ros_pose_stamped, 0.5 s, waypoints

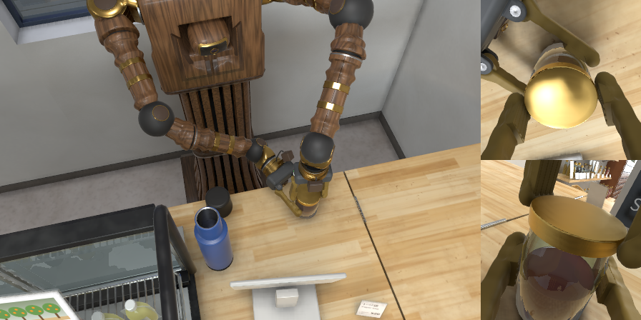R 566 177 959, 87 48 -12, 48 -88 -1, 64. L 564 176 1013, 0 0 -100, 14 99 0, 64. Camera 1010 -47 1929, -54 6 -84, 20 98 -5
right_pose: {position: {x: 0.5658, y: 0.1769, z: 0.9591}, orientation: {x: -0.724, y: -0.183, z: -0.643, w: 0.167}}
right_gripper: {position: 0.0642}
left_pose: {position: {x: 0.5642, y: 0.1755, z: 1.0127}, orientation: {x: -0.068, y: -0.998, z: 0.000, w: 0.001}}
left_gripper: {position: 0.0644}

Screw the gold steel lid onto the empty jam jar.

right_pose: {position: {x: 0.5664, y: 0.1776, z: 0.9591}, orientation: {x: -0.726, y: -0.188, z: -0.642, w: 0.162}}
right_gripper: {position: 0.0548}
left_pose: {position: {x: 0.5642, y: 0.1757, z: 1.0047}, orientation: {x: -0.089, y: -0.996, z: 0.001, w: 0.000}}
left_gripper: {position: 0.0550}
